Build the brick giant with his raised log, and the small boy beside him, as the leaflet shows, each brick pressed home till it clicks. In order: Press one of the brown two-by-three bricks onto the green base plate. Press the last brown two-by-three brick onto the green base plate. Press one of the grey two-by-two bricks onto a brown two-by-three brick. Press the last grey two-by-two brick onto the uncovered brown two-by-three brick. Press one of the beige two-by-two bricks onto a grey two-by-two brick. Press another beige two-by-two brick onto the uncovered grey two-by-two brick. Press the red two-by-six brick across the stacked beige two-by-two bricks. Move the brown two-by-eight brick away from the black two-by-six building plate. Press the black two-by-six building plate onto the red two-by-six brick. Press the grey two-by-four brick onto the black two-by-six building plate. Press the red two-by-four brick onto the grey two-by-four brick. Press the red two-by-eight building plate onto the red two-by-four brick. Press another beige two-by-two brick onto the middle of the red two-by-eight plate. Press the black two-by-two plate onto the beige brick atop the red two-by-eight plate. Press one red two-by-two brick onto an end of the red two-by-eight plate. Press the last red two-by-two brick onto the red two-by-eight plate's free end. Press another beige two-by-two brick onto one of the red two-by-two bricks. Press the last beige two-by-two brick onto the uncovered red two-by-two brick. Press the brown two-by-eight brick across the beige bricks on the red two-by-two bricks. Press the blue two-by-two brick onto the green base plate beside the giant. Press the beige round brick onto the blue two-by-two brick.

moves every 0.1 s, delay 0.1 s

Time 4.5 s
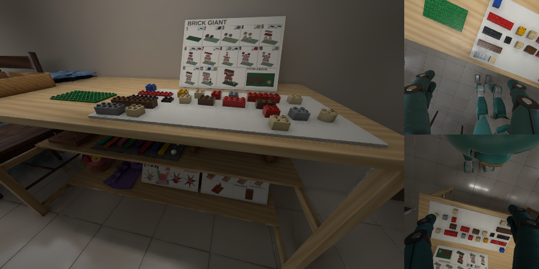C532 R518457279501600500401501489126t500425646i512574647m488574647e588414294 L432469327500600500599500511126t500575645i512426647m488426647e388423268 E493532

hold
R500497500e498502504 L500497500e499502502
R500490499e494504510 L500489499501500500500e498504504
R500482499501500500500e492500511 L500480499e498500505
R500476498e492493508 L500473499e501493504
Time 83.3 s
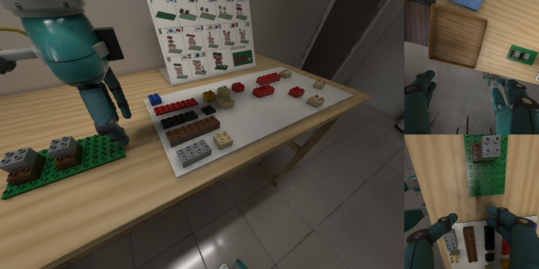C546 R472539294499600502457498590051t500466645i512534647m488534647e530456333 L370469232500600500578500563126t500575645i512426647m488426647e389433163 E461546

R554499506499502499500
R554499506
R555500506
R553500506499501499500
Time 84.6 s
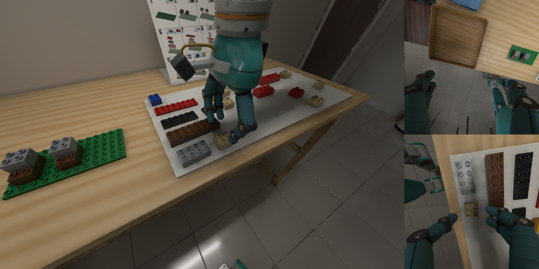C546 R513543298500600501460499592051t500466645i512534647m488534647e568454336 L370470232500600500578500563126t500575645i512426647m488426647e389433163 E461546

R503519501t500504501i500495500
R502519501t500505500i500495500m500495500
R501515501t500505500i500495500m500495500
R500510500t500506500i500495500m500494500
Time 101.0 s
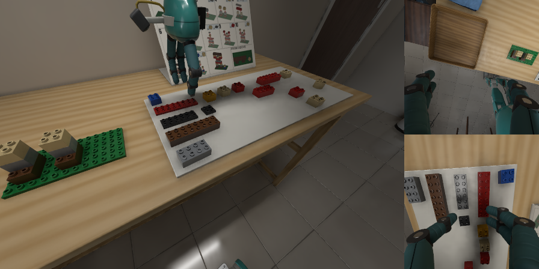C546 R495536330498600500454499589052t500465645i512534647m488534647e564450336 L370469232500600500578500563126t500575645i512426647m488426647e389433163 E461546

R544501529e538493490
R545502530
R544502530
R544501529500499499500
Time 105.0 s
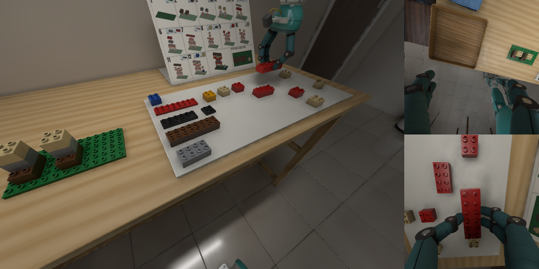C546 R559540372500600501452499588026t500479644i512521646m488521646e600445322 L370469232500600500578500563126t500575645i512426647m488426647e389433163 E461546

R455497472e488499508
R456497472499501500500e483498510
R456497471e481501511
R456498471
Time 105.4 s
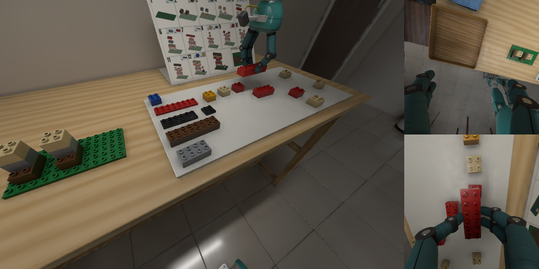C546 R540538360501600501453500588026t500479644i512521646m488521646e595445325 L370469232500600500578500563126t500575645i512426647m488426647e389433163 E461546

R455498471
R455497471
R456497471
R456497471499500501500
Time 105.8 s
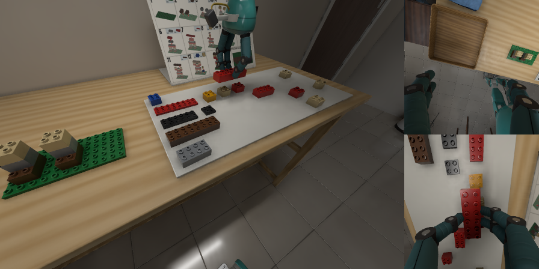C546 R520537347501600500453500588026t500479644i512521646m488521646e585447331 L370469232500600500578500563126t500575645i512426647m488426647e389433163 E461546

R456497471e463504511
R456497471e460502509
R456497471500501500500e458504507
R456496472e457504505
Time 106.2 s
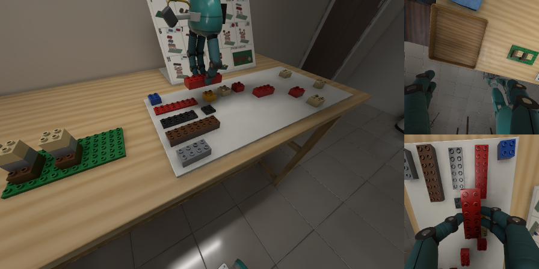C546 R499535333500600500453500588026t500479644i512521646m488521646e565449336 L370469232500600500578500563126t500575645i512426647m488426647e389433162 E461546

R456499471e455506503
R456497471e454505500
R456496471e454504497
R457498470e453505494
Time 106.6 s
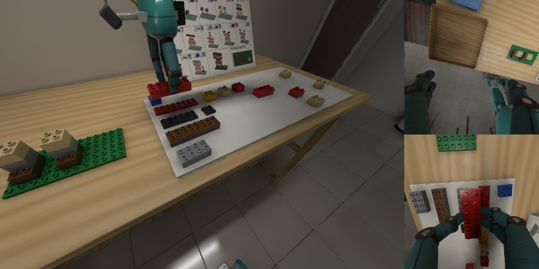C546 R479534320501600500454500589026t500479644i512521646m488521646e544451336 L370469232500600500578500563126t500575645i512426647m488426647e389433163 E461546

R456496471e454504490
R456496471e454504487
R456497471e454504484
R457500471e455505481
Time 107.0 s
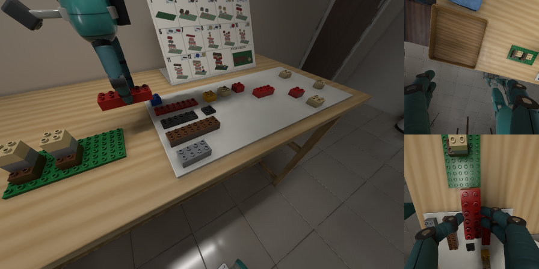C546 R462533309500600500454500589026t500479644i512521646m488521646e529452333 L370469232500600500578500563126t500575645i512426647m488426647e389433163 E461546

R456498472500501501500
R456499471
R458500471
R463501475
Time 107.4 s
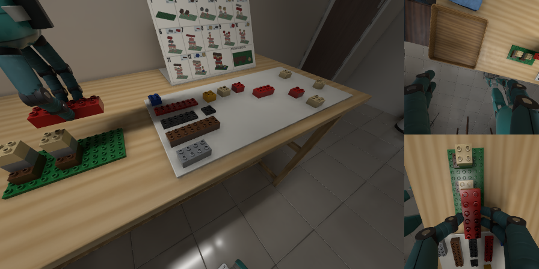C546 R440532295501600500455501589026t500479644i512521646m488521646e505456320 L370469232500600500578500563126t500575645i512426647m488426647e389433163 E461546

R470502481
R481506488e482503483
R490508493
R496506497
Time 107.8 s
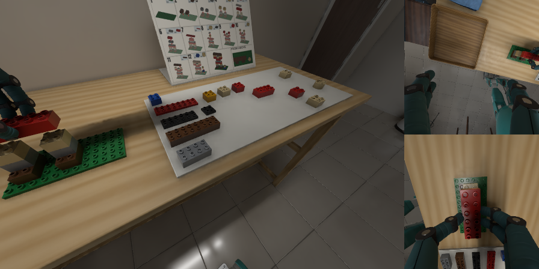C546 R429534288501600500455501589026t500479644i512521646m488521646e496458312 L370469232500600500578500563126t500575645i512426647m488426647e389433163 E461546

hold
R500501501
hold
hold
hold
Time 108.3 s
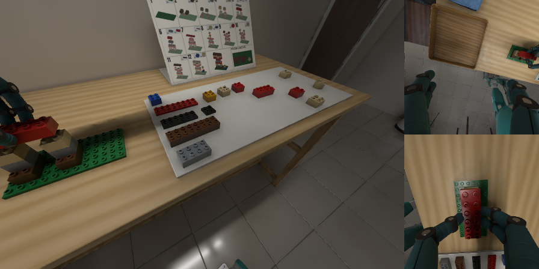C546 R428535287500600500455500589026t500479644i512521646m488521646e496459312 L370469232500600500578500563126t500575645i512426647m488426647e389433163 E461546

R500502501501500500500
R501505501502500499500
R501506500
R500505500
R500503500
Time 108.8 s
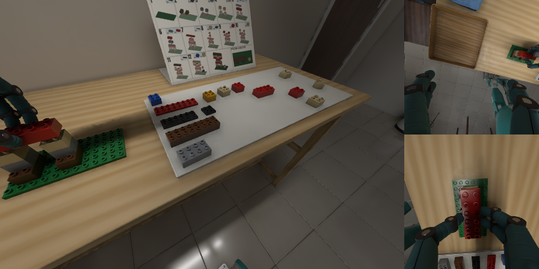C546 R429537288501600502455499589026t500479644i512521646m488521646e495460311 L370469232500600500578500563126t500575645i512426647m488426647e389433163 E461546

hold
R500501500
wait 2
R501505500
R502510500
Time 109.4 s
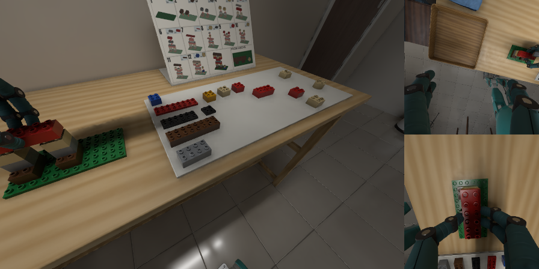C546 R428538288501600501455499589026t500479644i512521646m488521646e495460311 L370469232500600500578500563126t500575645i512426647m488426647e389433163 E461546

R503513501
R504515501
R504514501
hold
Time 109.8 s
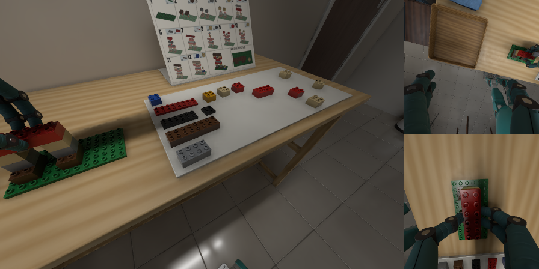C546 R429539288500600502455498589025t500479644i512521646m488522646e496461311 L370470232500600500578500563126t500575645i512426647m488426647e389433163 E461546

hold
R501505501t500514495i500489497m500489497
R500500500t500499500i500499500m500499500
R500499500t500499500i500501500m500501500
R500497500t500498500i500502500m500502500
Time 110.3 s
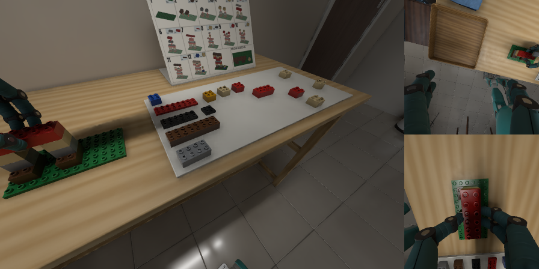C546 R428539288501600502455499589027t500478644i512522646m488522646e495461311 L370470232500600500578500563126t500575645i512426647m488426647e389433163 E461546

R501490500t500498500i500503500m500503500
R503483501t500492500i500508500m500508500
R515483504t500490500i500509500m500509500
R529486508t500492500e523484521
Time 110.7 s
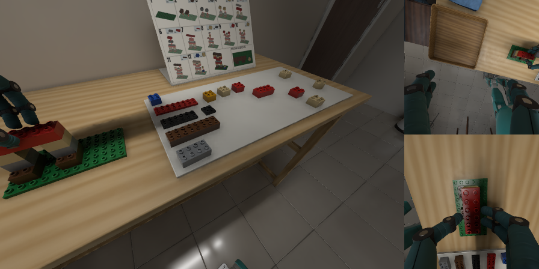C546 R430534288501600502454499589039t500472645i512528646m488528646e498457314 L370469232500600500578500563126t500575645i512426647m488426647e389433163 E461546

R540493512t500495500m500504500e531486527
R546499514499499500500t500498501i500502501
R548505514
R548505514
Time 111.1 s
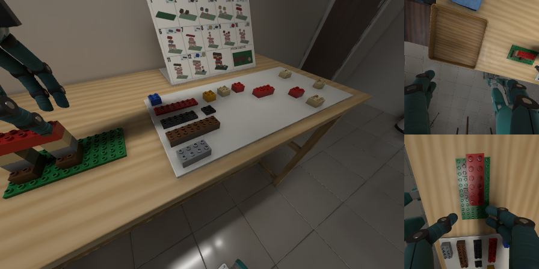C546 R445531292500600501454499589051t500466645i512533646m488533646e509453323 L370469232500600500578500563126t500575645i512426647m488426647e389433163 E461546

R548507514500499499500
R548508514e541496517
R548509514e543496514
R548508514499499499500e545498512
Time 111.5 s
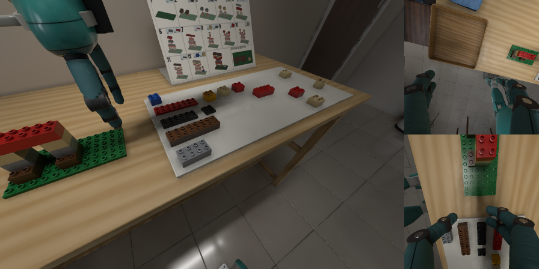C546 R467534298500600502453499588051t500465646i512534647m488533646e528452332 L370469232500600500578500563126t500575645i512426647m488426647e389433163 E461546

R549508514e547498510
R547509513e546499507
R539510512e539500504
R530512509500499500500e529502501
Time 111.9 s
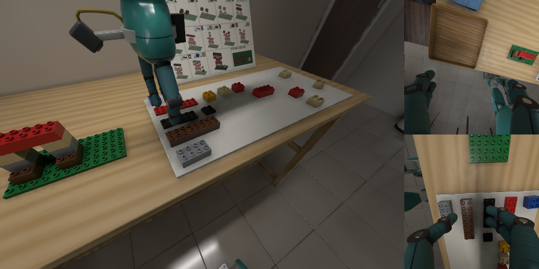C546 R488537304500600501452499588051t500465646i512534647m488533646e548451337 L370469232500600500578500563126t500575645i512426647m488426647e389433163 E461546

R518514505
R507513503
R501509501
hold
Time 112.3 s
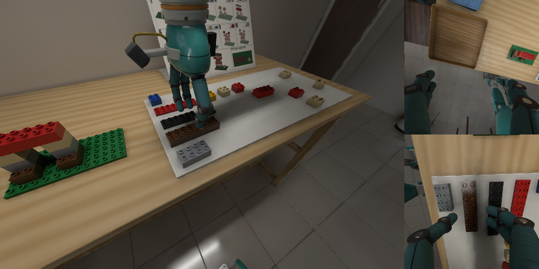C546 R497543307500600501451500587051t500465646i512534647m488533646e557453337 L370470232500600500578500563126t500575645i512426647m488426647e389433163 E461546

R500500500
hold
hold
hold
R502510500t500505500i500494500m500496501
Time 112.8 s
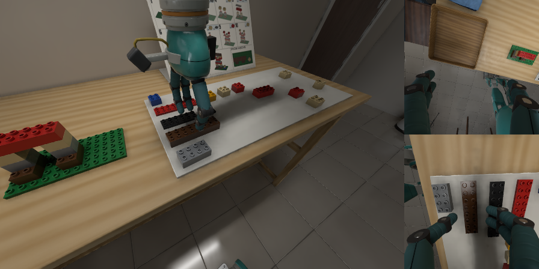C546 R497544307500600501451499587051t500465646i512534647m488533646e556454337 L370470232500600500578500563126t500575645i512426647m488426647e389433163 E461546

R503519499
R503520499t500505500i500494500m500495500
R501515500t500505500i500494500m500494500
R500510500t500505500i500494500m500494500
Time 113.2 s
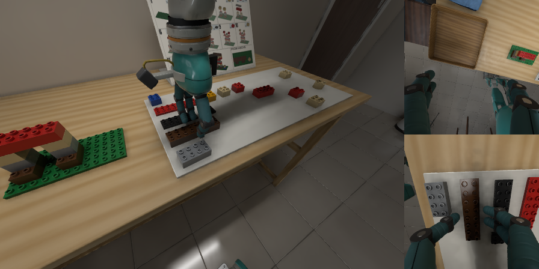C546 R498550307500600501451500587041t500470646i512528647m488529647e556458337 L370470232500600500578500563126t500575645i512426647m488426647e389433163 E461546

R500505500t500505500i500494500m500494500
R500502500t500505500i500494500m500494500
Rt500505500i500494500m500494500
Rt500501500i500499500m500494500
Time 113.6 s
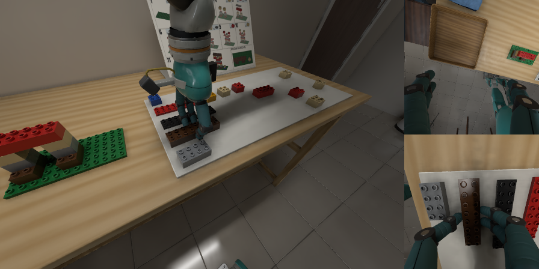C546 R498552307500600501452500587029t500476646i512522648m488522647e556460337 L370470232500600500578500563126t500575645i512426647m488426647e389433163 E461546

R500500500t500510496i500491497m500492497
Rt500521491i500483493m500485494
Rt500530486i500477490m500479491
Rt500528487
Rm500479491
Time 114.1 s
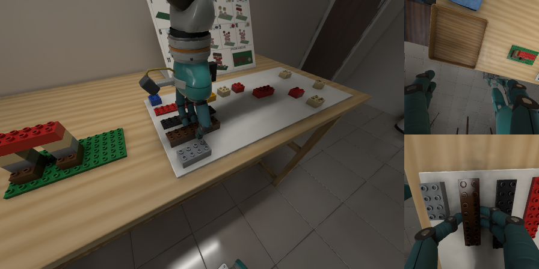C546 R498552307500600501452500587026t500478645i512520646m488520646e556460337 L370470232500600500578500563126t500575645i512426647m488426647e389433163 E461546

R500499500
R500492500
R501483501
R507479504
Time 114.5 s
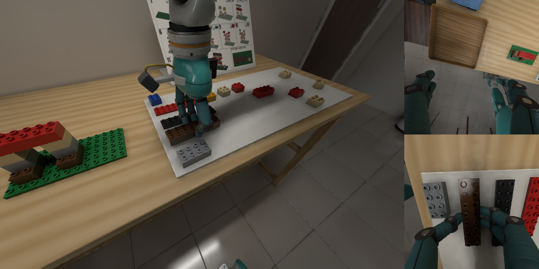C546 R498550307500600501451499587026t500478645i512520646m488520646e556459337 L370470232500600500578500563126t500575645i512426647m488426647e389433163 E461546

R517481509
R528488516e534483496
R535499520e538487494
R526512515
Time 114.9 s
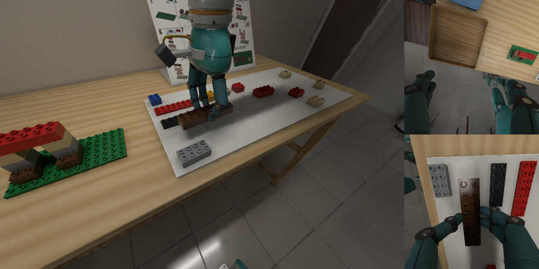C546 R509544313500600501451499587026t500478645i512520646m488520646e570450336 L370469232500600500578500563126t500575645i512426647m488426647e389433163 E461546

R513520507
R504519503
R501515501
R500509500
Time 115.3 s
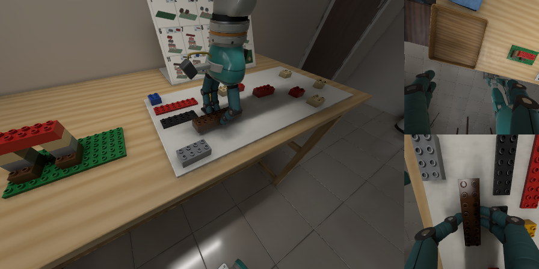C546 R512550315500600500451500587026t500478645i512520646m488520646e572453335 L370469232500600500578500563126t500575645i512426647m488426647e389433163 E461546

R500505500
hold
R500501500
hold
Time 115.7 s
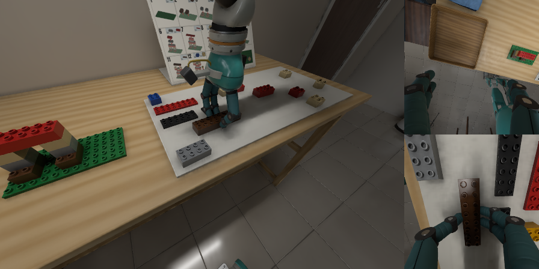C546 R512552315500600501452499587026t500478645i512520646m488520646e572455336 L370469232500600500578500563126t500575645i512426647m488426647e389433163 E461546

hold
Rt500515495i500488497m500489497
Rt500501500i500499500m500499500
Rt500499500i500501500m500501500
Rt500498500i500503500m500502500
Rt500497500i500503500m500503500
Rt500493500i500509500m500508500
Rt500493500i500507500
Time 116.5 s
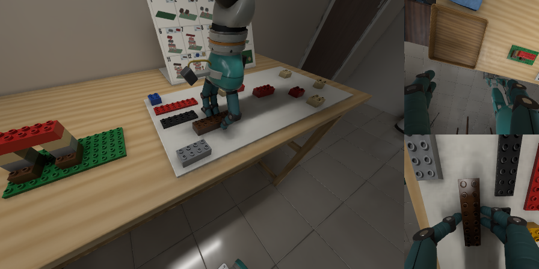C546 R512552315500600501452500587033t500474645i512524647m488524647e572455336 L370469232500600500578500563126t500575645i512426647m488426647e389433163 E461546

Rt500496500
hold
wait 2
R500499500
R500494500
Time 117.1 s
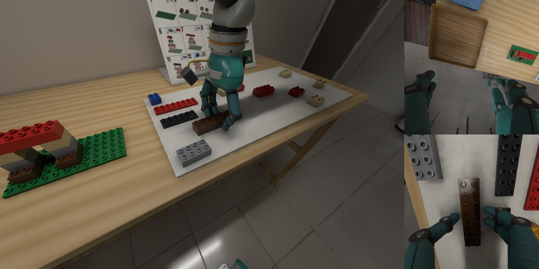C546 R512552315500600501452500587045t500469645i512530647m488530647e572455336 L370469232500600500578500563126t500575645i512426647m488426647e389433163 E461546

R500487500
R500480499
R500476500
R500480500
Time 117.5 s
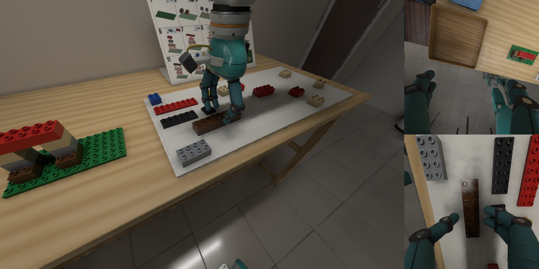C546 R512546315500600501451499587045t500469645i512530647m488530647e573452335 L370469232500600500578500563126t500575645i512426647m488426647e389433163 E461546

R500490500
hold
hold
Ri500501500m500501500
Rt500493502i500507501m500507501
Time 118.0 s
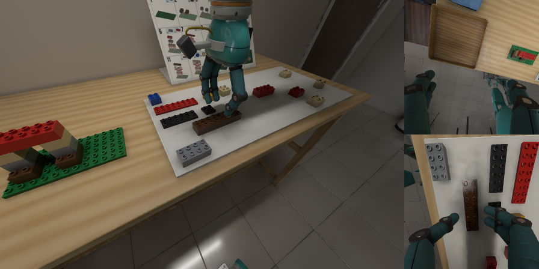C546 R512542315500600501451499587045t500469645i512530647m488530647e575449334 L370469232500600500578500563126t500575645i512426647m488426647e389433163 E461546

Rt500482504i500520503m500520503
Rt500465502i500532502m500529502
Rt500467499i500532499m500535498
Rt500474496i500523497m500525497
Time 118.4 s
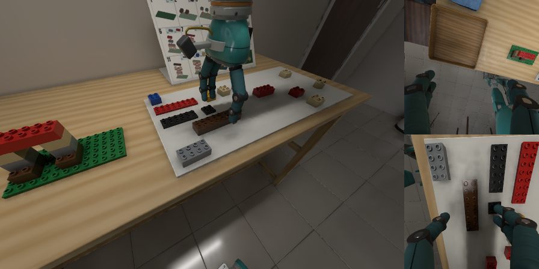C546 R512542315500600501451500587095t500443649i512555650m488554650e575449335 L370469232500600500578500563126t500575645i512426647m488426647e389433163 E461546

Rt500488497i500514497m500515497
Rt500495498
hold
Rt500503500i500497500m500496500
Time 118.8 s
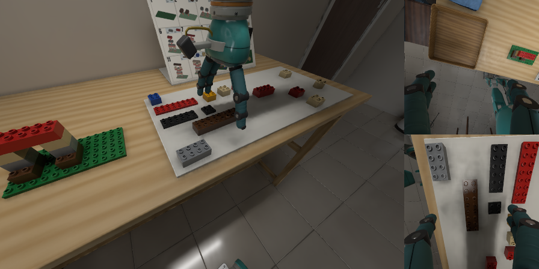C546 R512542315500600501451500587126t500426646i512574647m488574647e575449334 L370469232500600500578500563126t500575645i512426647m488426647e389433163 E461546

R499500500t500512500i500488500m500488500
R497500501t500512500m500488500
R495501501t500510499i500490499m500489499
R493501501t500507499i500490499m500489499
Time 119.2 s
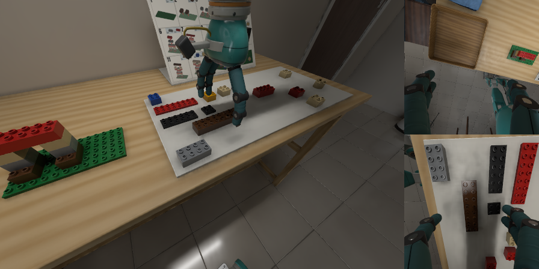C546 R511542315500600501451500587106t500438646i512561647m488560647e574450335 L370469232500600500578500563126t500575645i512426647m488426647e389433163 E461546

R492500502t500505500i500489500m500488500
R492500502t500505500i500488500m500487500
R492501501499500500500t500506500i500488498m500487495
R491501501t500508500i500488494m500488491
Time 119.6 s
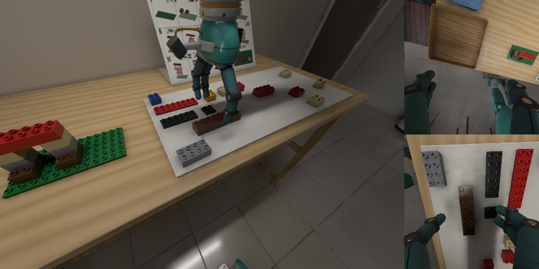C546 R508542316500600500451500587087t500444646i512549647m488547646e571450335 L370469232500600500578500563126t500575645i512426647m488426647e389433163 E461546

R491501501500501500500t500509500i500487487m500487485
R492501501t500509498i500488486m500489489
R492501502t500509494i500490490m500496493
R491500502t500509490i500497496m500497498
